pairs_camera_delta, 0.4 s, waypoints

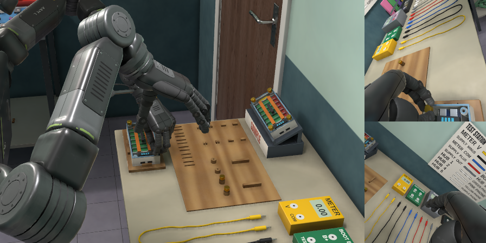R -22 5 951, 0 85 52, 98 -10 16, 96, tips 15 -12 123, 21 106 124, 4 106 125, -13 107 122, -28 104 102. L -74 76 1424, -1 85 52, -64 -41 66, 5, tips 15 -37 123, 24 -57 125, 6 -57 125, -10 -43 56, -22 -42 51. Base. Camera 856, 0 -85 -52

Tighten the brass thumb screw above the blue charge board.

R: position x=+0 y=+0 z=+1 rotation rx=+0.0 ry=+0.0 rz=+0.1 | L: position x=+1 y=+0 z=+2 rotation rx=-0.4 ry=+26.3 rz=+16.3 grip=-5 thumb thumb_x=+1 thumb_y=-14 thumb_z=-5 index index_x=-3 index_y=+8 index_z=-3 middle middle_x=+0 middle_y=+6 middle_z=-3 ring ring_x=+0 ring_y=+0 ring_z=+0 little little_x=+0 little_y=+0 little_z=+1 | base forward=+0 left=+0 turn_left=+0.0
